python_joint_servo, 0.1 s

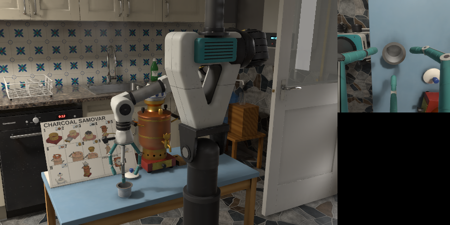R joints 74 12 -105 87 -106 71 -70, 413 82 95, 0 0 -100, 87 -50 0, 86, tips 0 -49 199, 43 24 199, -43 24 199. Torso joints 480. Base. Camera -770 621 698, 82 -52 -25, -54 -84 1
arm.servo_j([1.284, 0.209, -1.839, 1.514, -1.852, 1.236, -1.226])
arm.gripper.move(0.086)
arm.move_thumb(0.000, -0.049, 0.199)
arm.move_index(0.043, 0.024, 0.199)
arm.move_middle(-0.043, 0.024, 0.199)
torso.move(0.480)
base.move(0.000, 0.000, 0.000)

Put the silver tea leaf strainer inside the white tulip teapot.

arm.servo_j([1.277, 0.206, -1.843, 1.504, -1.856, 1.230, -1.229])
arm.move_thumb(0.000, -0.050, 0.199)
arm.move_middle(-0.043, 0.025, 0.199)
